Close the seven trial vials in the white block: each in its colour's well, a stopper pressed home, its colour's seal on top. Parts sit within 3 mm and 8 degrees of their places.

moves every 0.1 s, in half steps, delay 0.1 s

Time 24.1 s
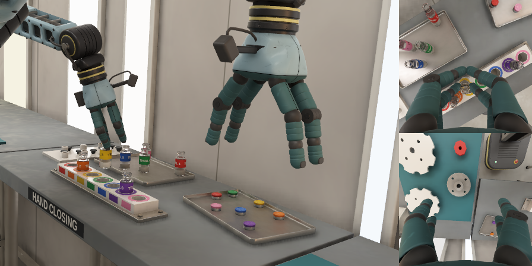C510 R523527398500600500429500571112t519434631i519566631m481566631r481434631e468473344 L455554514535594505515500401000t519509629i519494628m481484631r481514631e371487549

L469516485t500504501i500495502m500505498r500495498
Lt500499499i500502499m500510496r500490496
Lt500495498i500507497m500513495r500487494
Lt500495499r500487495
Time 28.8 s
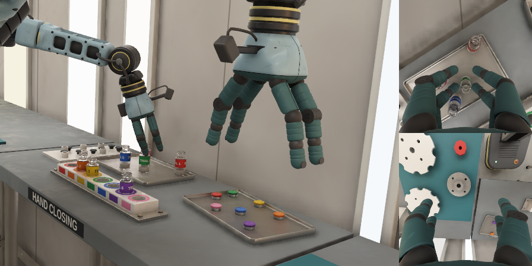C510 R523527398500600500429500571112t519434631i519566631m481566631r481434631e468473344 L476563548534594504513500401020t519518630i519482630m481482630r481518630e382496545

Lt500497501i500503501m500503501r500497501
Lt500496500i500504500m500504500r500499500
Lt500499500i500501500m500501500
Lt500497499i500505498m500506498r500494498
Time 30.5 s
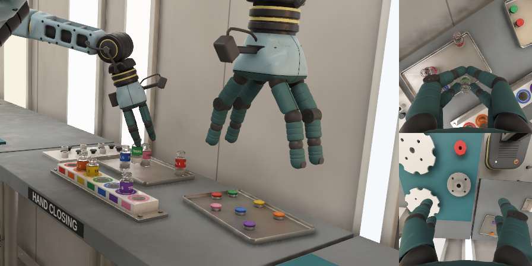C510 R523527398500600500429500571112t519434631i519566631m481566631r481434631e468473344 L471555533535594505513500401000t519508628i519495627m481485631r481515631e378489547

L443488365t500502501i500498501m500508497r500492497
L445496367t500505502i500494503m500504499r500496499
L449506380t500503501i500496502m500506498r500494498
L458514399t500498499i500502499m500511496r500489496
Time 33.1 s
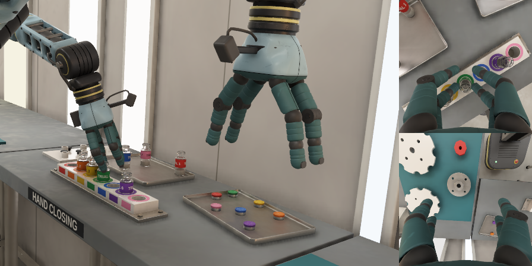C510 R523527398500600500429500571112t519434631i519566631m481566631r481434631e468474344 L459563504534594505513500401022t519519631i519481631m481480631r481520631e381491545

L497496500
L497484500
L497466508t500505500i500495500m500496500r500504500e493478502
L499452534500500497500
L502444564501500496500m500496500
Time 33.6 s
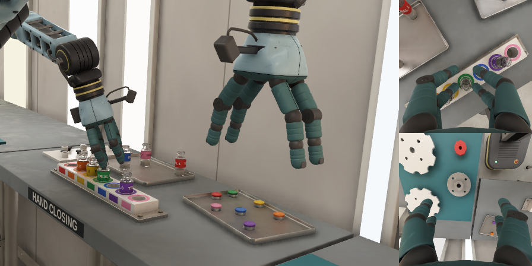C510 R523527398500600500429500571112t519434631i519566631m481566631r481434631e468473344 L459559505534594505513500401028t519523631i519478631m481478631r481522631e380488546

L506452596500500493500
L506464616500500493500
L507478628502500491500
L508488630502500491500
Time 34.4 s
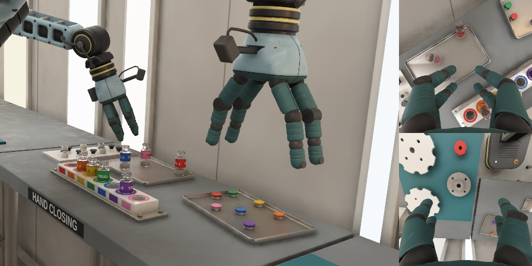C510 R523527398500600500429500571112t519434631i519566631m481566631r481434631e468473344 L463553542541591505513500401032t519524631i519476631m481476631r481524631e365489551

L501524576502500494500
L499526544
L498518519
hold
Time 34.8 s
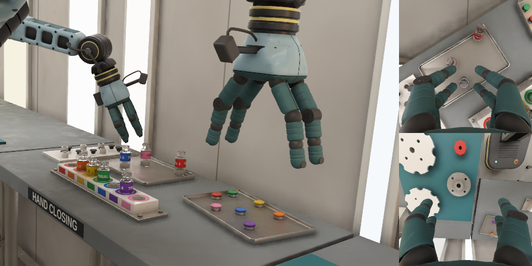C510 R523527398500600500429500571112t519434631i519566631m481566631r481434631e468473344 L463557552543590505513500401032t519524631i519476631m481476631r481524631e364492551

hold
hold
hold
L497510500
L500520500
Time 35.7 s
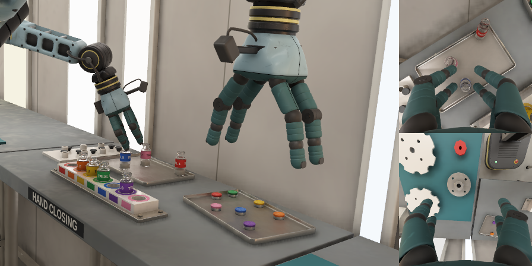C510 R523527398500600500429500571112t519434631i519566631m481566631r481434631e468473344 L463562552543590506513500401024t519520631i519479631m481479631r481521631e365494551

L497510500t500496500i500504500m500504500r500496500
L497504500t500496500i500505500m500504500r500496500
Lm500503501
Lt500496500i500504500m500504500r500497500
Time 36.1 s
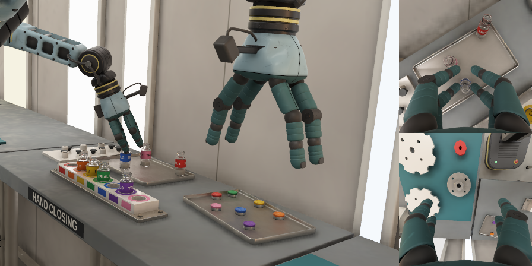C510 R523527398500600500429500571112t519434631i519566631m481566631r481434631e468473344 L463563552543590506513500401015t519515631i519485631m481483631r481517631e365495551

Lt500499499i500502499m500502499r500498499
Lt500497499i500506498m500507498r500493498
Lt500494498i500510496m500511496r500489496
Lt500494498i500510496m500512495r500488496
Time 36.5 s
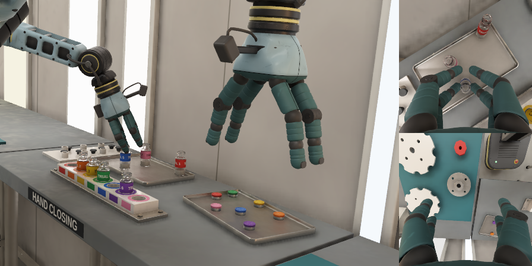C510 R523527398500600500429500571112t519434631i519566631m481566631r481434631e468473344 L463563552543590506513500401005t519512630i519490629m481485631r481516630e365495551

hold
Li500503499
hold
L496496499t500504501i500495502m500504499r500496499
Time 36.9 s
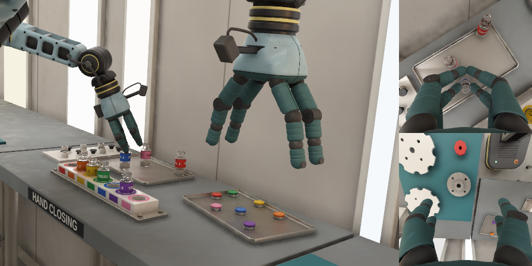C510 R523527398500600500429500571112t519434631i519566631m481566631r481434631e468473344 L463563552543590506513500401000t519509629i519495627m481485630r481516631e365495551

L496490499i500494502m500502499r500497499
L498478493t500502501i500497501m500505498r500494498e502486501
L498460479t500497499i500504498m500511496r500489496e500476500
L501446456t500496498i500506497r500488495
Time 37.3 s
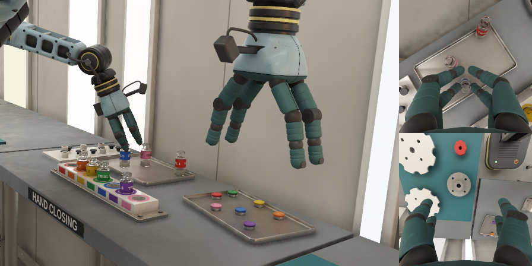C510 R523527398500600500429500571112t519434631i519566631m481566631r481434631e468473344 L463561551543590506513500401003t519511629i519491629m481485630r481516631e365493551

L502438427m500511496
L503438402r500489496
L503442385t500499500
L505448376
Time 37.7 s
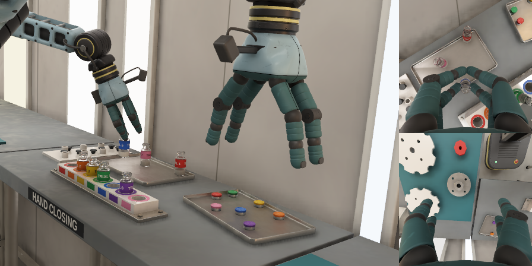C510 R523527398500600500429500571112t519434631i519566631m481566631r481434631e468473344 L464551538544590506513500401000t519509628i519495627m481485630r481515630e366488550

L503458372i500501500
L502466370
L503478368e557474477
L503490368
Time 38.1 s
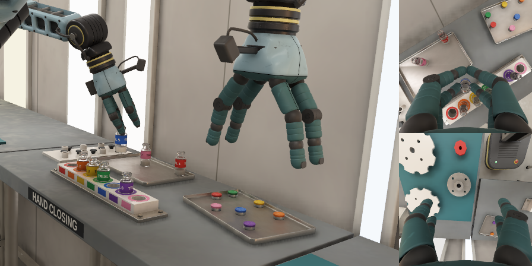C510 R523527398500600500429500571112t519434631i519566631m481566631r481434631e468473344 L465545517543590506513500401000t519509628i519494627m481485630r481515630e373484548

L504512371i500502499
L503534382
L501554411
L499562442
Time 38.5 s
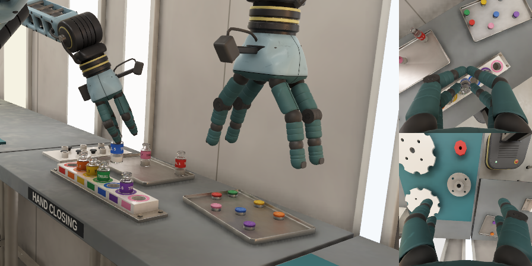C510 R523527398500600500429500571112t519434631i519566631m481566631r481434631e468474344 L466549498543590506513501401000t519509628i519495627m481485630r481515630e384484543

L497552470
L497534488
hold
hold
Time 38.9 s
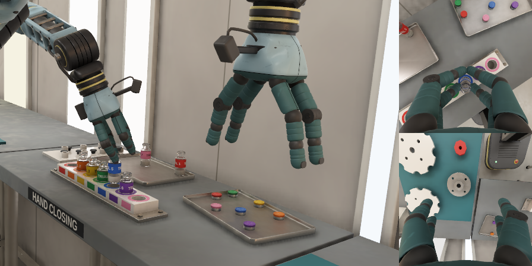C510 R523527398500600500429500571112t519434631i519566631m481566631r481434631e468474344 L466556495543590506513500401000t519509628i519495627m481485630r481515630e387487541

hold
hold
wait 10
L497502500
L499506502
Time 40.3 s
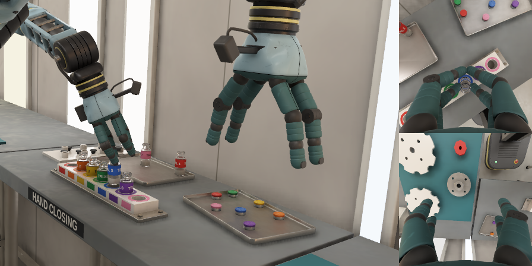C510 R523527398500600500429500571112t519434631i519566631m481566631r481434631e468474344 L466556495543590506513500401000t519509628i519495627m481485630r481515630e387487542

L499514502
L497520500
L497526500
L497526500
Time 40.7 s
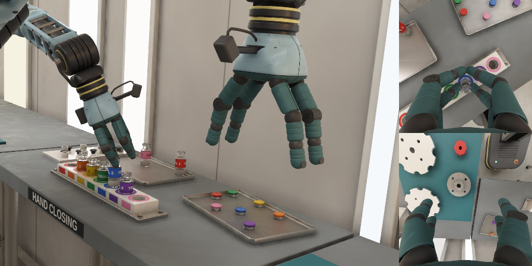C510 R523527398500600500429500571112t519434631i519566631m481566631r481434631e468474344 L466558495543590506513500401000t519509628i519495627m481485630r481515630e388489541

L497522500t500502500i500498500m500507497r500493497
L497516500t500507502i500491503m500501500r500499500
Lt500510503i500487504m500496501r500503501
Li500488504m500495501r500504501
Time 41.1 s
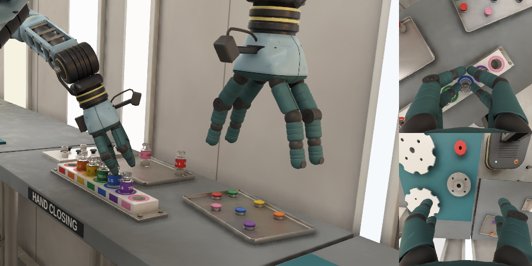C510 R523527398500600500429500571112t519434631i519566631m481566631r481434631e468474344 L466562495543590506513500401006t519513629i519491628m481484631r481516631e388491541

Lt500505501i500492502
hold
Lm500499500r500501500
hold
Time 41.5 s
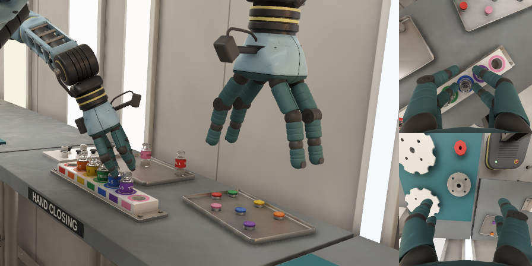C510 R523527398500600500429500571112t519434631i519566631m481566631r481434631e468474344 L466562495543590506513500401022t519519631i519481631m481480631r481520631e388491541

L498488503
L498472506
L500456527t500505500i500495500m500496500r500504500
L505448561
L510452597i500496500
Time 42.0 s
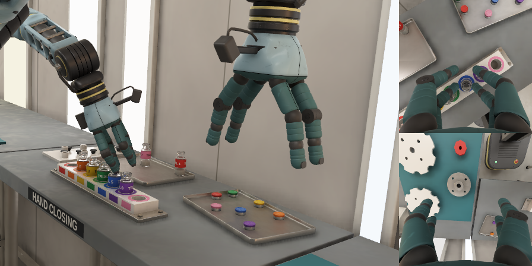C510 R523527398500600500429500571112t519434631i519566631m481566631r481434631e468474344 L467558497543590506513500401027t519522631i519479631m481479631r481521631e386488543

L513460624t500501500
L515472638
L514482645
L515490648
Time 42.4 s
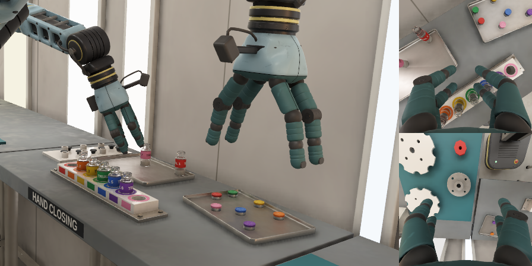C510 R523527398500600500429500571112t519434631i519566631m481566631r481434631e468474344 L469552516543590505513500401032t519524631i519476631m481476631r481524631e377487547

L515496648e474508511
L515502648e485510506
L515506648
L515512641
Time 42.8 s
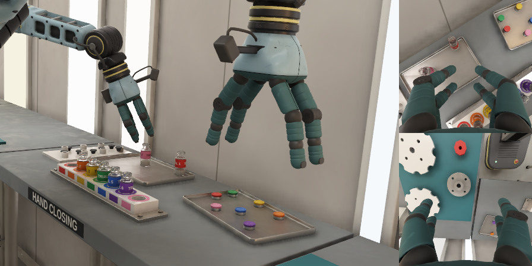C510 R523527398500600500429500571112t519434631i519566631m481566631r481434631e468473344 L472552540543590505513500401032t519524631i519476631m481476631r481524631e374489548

L513516630
L509522602
L504526568
L501524536
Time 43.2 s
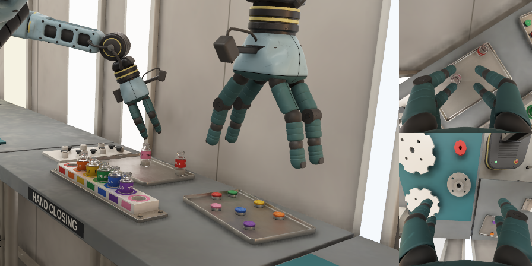C510 R523527398500600500429500571112t519434631i519566631m481566631r481434631e468473344 L475555559543590505512499401032t519524631i519476631m481476631r481524631e376493548

hold
hold
hold
hold
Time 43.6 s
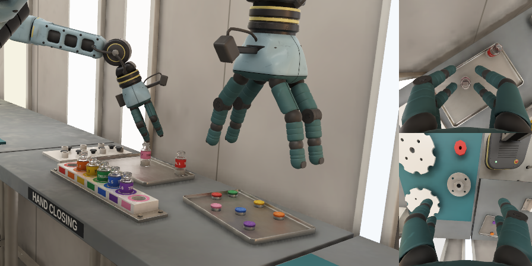C510 R523527398500600500429500571112t519434631i519566631m481566631r481434631e468473344 L475557562543590506513500401032t519524631i519476631m481476631r481524631e376494547

L497510500
L499518502
L499526502
L498526499t500494500i500507500m500507500r500493500
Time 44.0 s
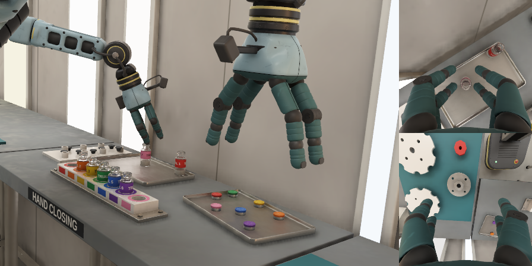C510 R523527398500600500429500571112t519434631i519566631m481566631r481434631e468473344 L475560562543590506513500401032t519524631i519476631m481476631r481524631e377495547

L497524500t500496499i500503499m500503499r500497499
L497518500t500495499i500508498m500508498r500492498
L497510500t500495500i500505500m500506500r500495500
Lm500504500
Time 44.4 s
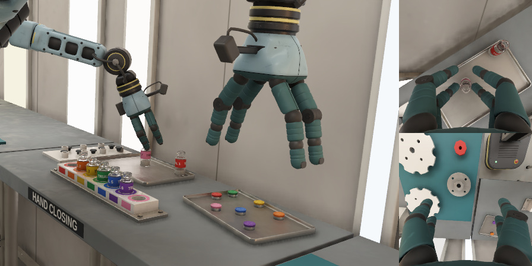C510 R523527398500600500429500571112t519434631i519566631m481566631r481434631e468473344 L475563563543590506513500401019t519518630i519482630m481483630r481517630e377497547

Lt500497501i500503501m500503501r500497501
Lt500496500i500504500m500498500r500502500
Lt500498499i500503499m500504499r500496499
Lt500496498i500507497m500509497r500491497
L497496500t500494497i500511495m500514495r500486495
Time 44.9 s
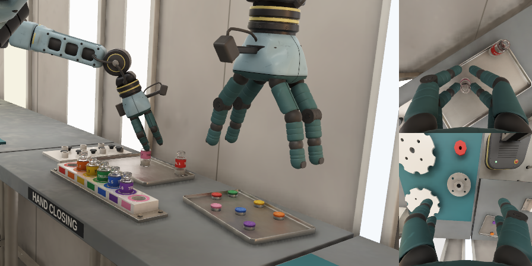C510 R523527398500600500429500571112t519434631i519566631m481566631r481434631e468473344 L475563562543590506513500401009t519513630i519487630m481484631r481516631e377497547

L496486499
L497470490i500506498
L499450472i500502499
L502438444500502500500
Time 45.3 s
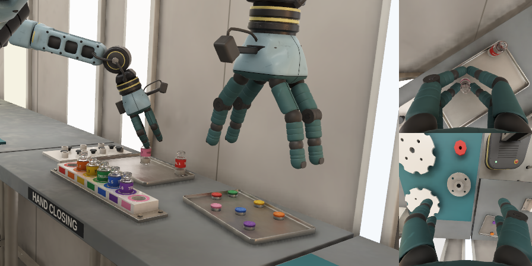C510 R523527398500600500429500571112t519434631i519566631m481566631r481434631e468473344 L475560561544590506513500401000t519509628i519495627m481485631r481515631e377495547

L504434411500504500500t500501501i500498501m500509497r500491497
L505440386500506500500t500499499i500501499m500512495r500488495
L507446370500506500500t500499499
L506456365500506500500i500502499
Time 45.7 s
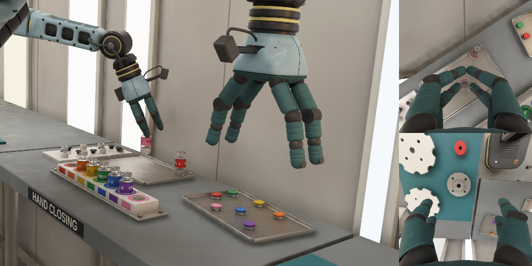C510 R523527398500600500429500571112t519434631i519566631m481566631r481434631e468473344 L476550546544590505511501401000t519509628i519494627m481485631r481515631e376489547

L506462360497506500500t500499500e529468484
L506468360497506500500e538468479
L506474358497506500500
L507480356500506500500
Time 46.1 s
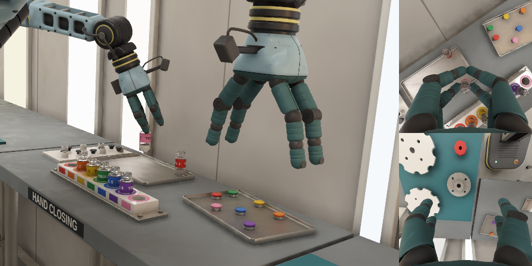C510 R523527398500600500429500571112t519434631i519566631m481566631r481434631e468473344 L478544523544590503507500400000t519509628i519494627m481485631r481515631e381484544

L507486356500506500500
L507494356500506500500
L507502356498506499500
L506514358498508499500
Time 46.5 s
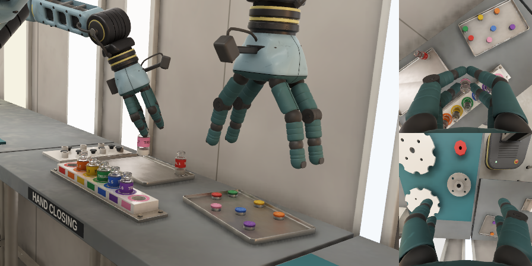C510 R523527398500600500429500571112t519434631i519566631m481566631r481434631e468473344 L480543500544590502504500400000t519509628i519494627m481485631r481515631e391481538

L505530362
L504546381500506500500
L502560410500506500500
L500560443
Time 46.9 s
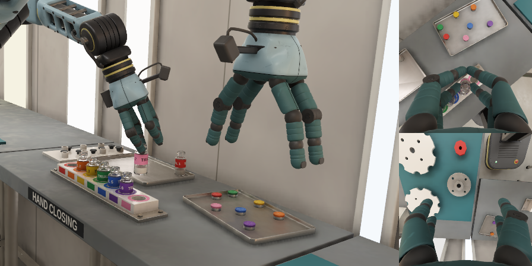C510 R523527398500600500429500571112t519434631i519566631m481566631r481434631e468473344 L481549481544590501501501400000t519509628i519494627m481485631r481515631e401484530

L497548470
L497528488
hold
hold
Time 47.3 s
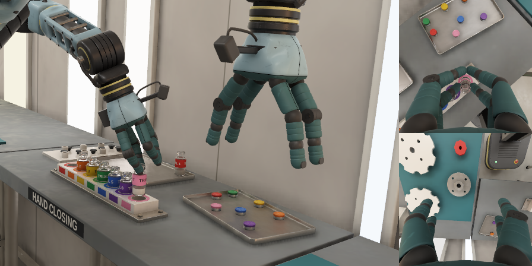C510 R523527398500600500429500571112t519434631i519566631m481566631r481434631e468473344 L481556477544590500500500400000t519509628i519494627m481485631r481515631e403487528

hold
hold
L497502500
L499506502
L497514500
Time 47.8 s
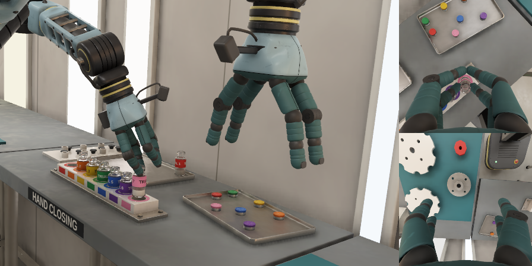C510 R523527398500600500429500571112t519434631i519566631m481566631r481434631e468473344 L481556477544590500500500400000t519509628i519494627m481485631r481515631e403487528

L497522500
L497526500
L497526500
L497522500t500502501i500498501m500508497r500492497
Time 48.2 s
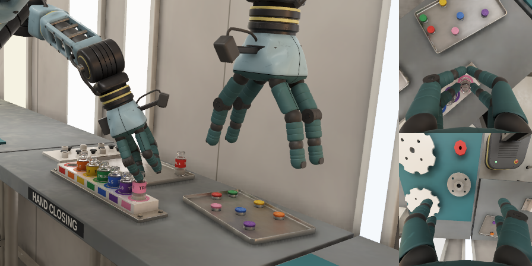C510 R523527398500600500429500571112t519434631i519566631m481566631r481434631e468473344 L481560477544590500500500400000t519509628i519494627m481485631r481515631e404489527

L496516499t500507502i500491503m500501499r500499499
Lt500510502i500487504m500496500r500504500
Lt500509502i500488503m500496500r500504500
Lm500496500r500504500
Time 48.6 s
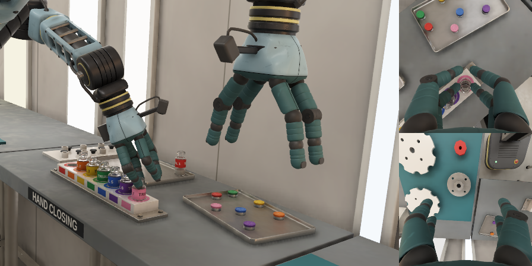C510 R523527398500600500429500571112t519434631i519566631m481566631r481434631e468473344 L481562477544590500500500400017t519517631i519484630m481482631r481518631e404490527

Lm500498500r500502500
hold
hold
L499482502500498500500
L502466511500494500500t500505500i500495500m500496500r500504500
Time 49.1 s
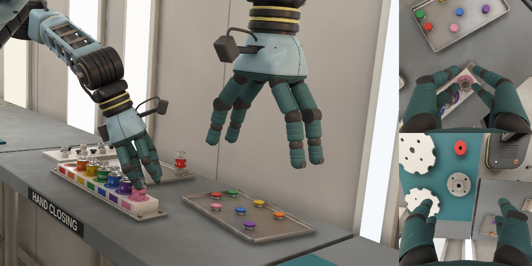C510 R523527398500600500429500571112t519434631i519566631m481566631r481434631e468473344 L481562477544590500500500400022t519520631i519481631m481480631r481520631e404490527

L509452539500486500500
L515450571500478500500
L521456600500472500500t500501500
L523466619500468500500
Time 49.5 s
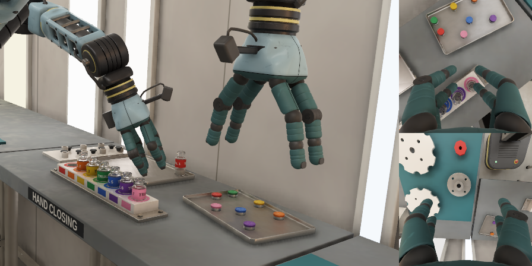C510 R523527398500600500429500571112t519434631i519566631m481566631r481434631e468473344 L484555485543590504510500400032t519524631i519476631m481476631r481524631e401487530

L526478629500468500500e480490520
L528484630500466500500
L528490633500466500500
L527496632500466500500
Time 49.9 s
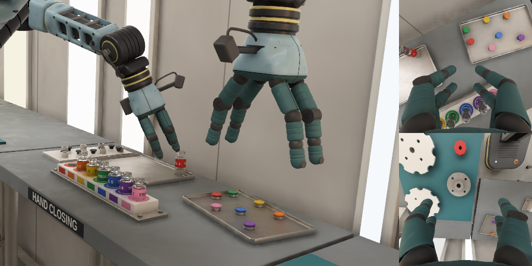C510 R523527398500600500429500571112t519434631i519566631m481566631r481434631e468473344 L488552506541590512528500404032t519524631i519476631m481476631r481524631e398486533

L528500633501466498500
L527502632501466498500
L527506632501466498500
L526510629501466498500
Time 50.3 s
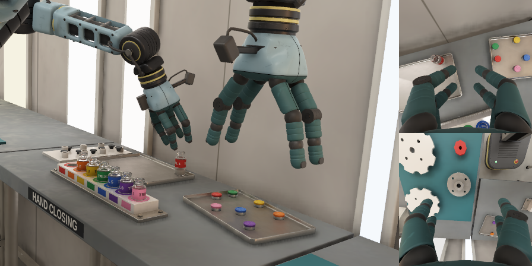C510 R523527398500600500429500571112t519434631i519566631m481566631r481434631e468473344 L493552528539590519545499411032t519524631i519476631m481476631r481524631e398488533

L525514621503468500500
L520518607503472500500
L514522575503480500500
L507524545501488498500
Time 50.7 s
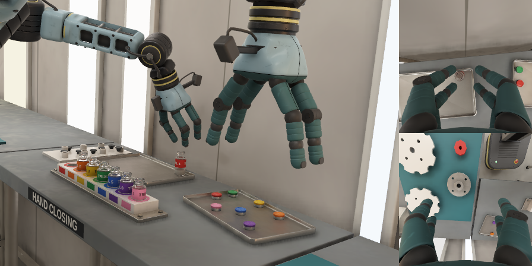C510 R523527398500600500429500571112t519434631i519566631m481566631r481434631e468473344 L497555545535590525559500419032t519524631i519476631m481476631r481524631e402493529

L500516520502494497500
hold
L497502500
hold
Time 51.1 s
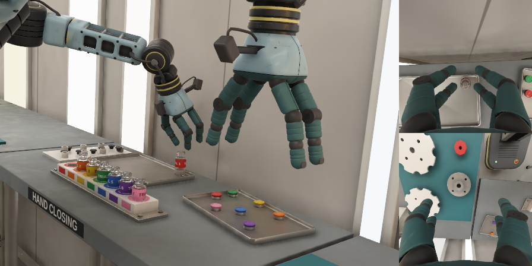C510 R523527398500600500429500571112t519434631i519566631m481566631r481434631e468473344 L498557548535590527561500420032t519524631i519476631m481476631r481524631e403494529

L498500499
hold
hold
L496508499
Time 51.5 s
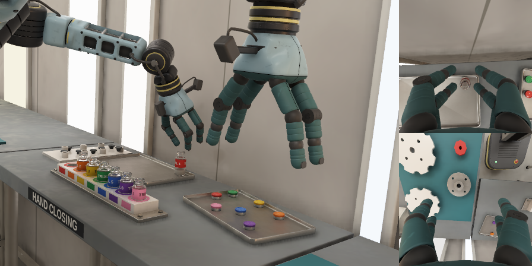C510 R523527398500600500429500571112t519434631i519566631m481566631r481434631e468473344 L498557548535590527561500420032t519524631i519476631m481476631r481524631e403494528

L496518499
L497526500
L497526500t500494500i500506500m500505500r500494500
L497522500t500488500i500512500m500511500r500488500
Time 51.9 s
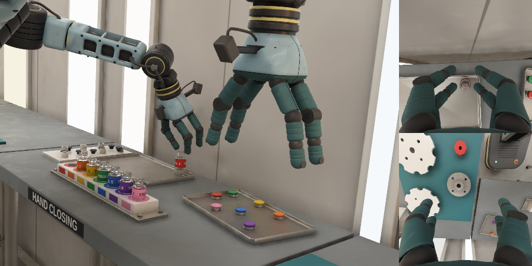C510 R523527398500600500429500571112t519434631i519566631m481566631r481434631e468473344 L498561548535590527561500420030t519523631i519477631m481477631r481523631e403496528

L496518499t500493500i500506500m500506500r500494500
Lt500496498i500506498m500507498r500494498
Lt500494497i500510496m500511496r500490496
Lt500492497i500512495m500513495r500487495
